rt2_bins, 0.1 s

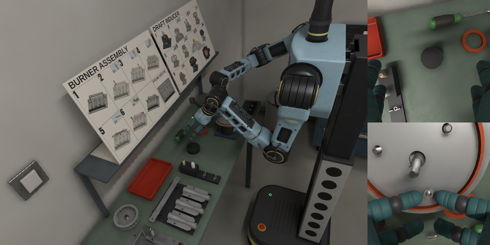R 439 -33 85, 8 -2 -100, 27 96 0, 12, tips 19 -14 109, 19 14 109, -19 13 109, -19 -14 109. L 447 186 185, 48 -12 -87, -25 -97 0, 112, tips 19 66 131, 19 -66 131, -19 -66 131, -19 66 132. Base. Camera 49 920 876, 42 -66 -62, -89 -44 -13

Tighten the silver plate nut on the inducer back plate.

0 128 128 127 128 128 132 232 128 129 127 128 127 127 128 128 128 128 129 127 128 128 128 128 128 128 0 128 128 128 128 128 128 128 128 128 128 128 128 128 128 128
